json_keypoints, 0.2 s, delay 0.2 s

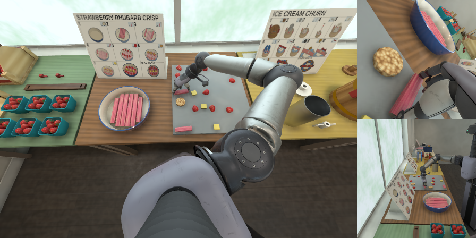R 459 -216 27, 0 0 -100, 24 97 0, 56, tips 13 -7 104, 12 84 105, 5 37 59, -8 34 52. Base. Head -26 67. Camera 103 -28 580, 35 -17 -92, -44 -90 0
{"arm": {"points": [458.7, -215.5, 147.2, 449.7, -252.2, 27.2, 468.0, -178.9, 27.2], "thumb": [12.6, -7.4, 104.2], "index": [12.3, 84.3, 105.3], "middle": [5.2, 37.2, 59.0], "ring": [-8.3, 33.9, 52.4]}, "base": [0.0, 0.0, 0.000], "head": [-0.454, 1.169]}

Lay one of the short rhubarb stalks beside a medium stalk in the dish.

{"arm": {"points": [458.5, -210.9, 176.9, 452.8, -240.4, 56.9, 464.3, -181.4, 56.9], "thumb": [12.6, 5.9, 106.9], "index": [12.3, 72.0, 107.4], "middle": [5.2, 37.2, 55.2], "ring": [-8.3, 33.9, 49.6]}, "base": [-0.1, 0.0, 0.000], "head": [-0.454, 1.167]}
